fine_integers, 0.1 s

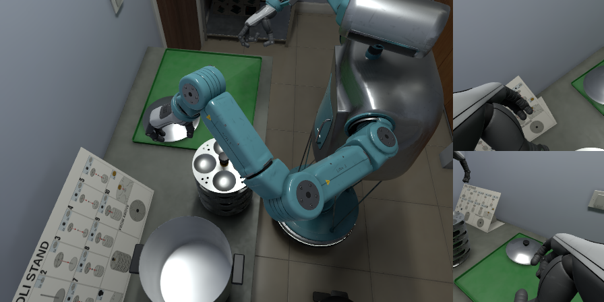R 399 -153 259, -10 54 -84, 98 18 0, 29, tips 17 17 107, 16 77 108, 6 44 74. L 563 295 353, -7 -7 -99, -99 -11 8, 55, tips 15 -12 124, 21 -82 126, 4 -82 125. Base. Camera 357 701 989, 10 -51 -86, -99 -15 -2
39942,-15338,25855,-17016,-20357,-5044,2888,1652,1661,10667,1619,7725,10805,594,4373,7406,56282,29486,35274,22634,-20286,-88,5515,1540,-1198,12443,2108,-8211,12557,417,-8214,12534,0,0,0

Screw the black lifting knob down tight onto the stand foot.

39948,-15332,25851,-17019,-20358,-5043,2886,1643,1656,10653,1623,7730,10800,572,4389,7325,55059,29368,34772,24327,-18415,94,4770,1540,-1598,12443,2108,-7711,12557,417,-7714,12534,-4,-26,2
